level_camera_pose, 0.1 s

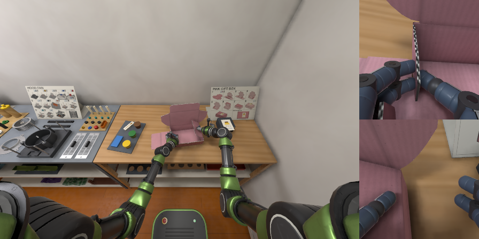R 191 733 588, -3 61 79, 100 -3 6, 71, tips 0 -36 145, 12 54 147, -12 50 147. L -63 795 554, -11 47 88, 99 1 12, 0, tips 0 4 143, 12 -11 146, -12 -9 146. Base. Head 0 48. Camera 838, 0 74 67, 100 0 0
R548683397497561579600497506071t500500500i500500500m500500500 L484699389489547588599501512000t500500500i500500500m500500500 B500500500 E500500

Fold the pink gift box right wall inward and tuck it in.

R545687399502559581599489506064t500504501i500496500m500495500 L485701388490546588599501510000t500474483i500523489m500522489 E501500
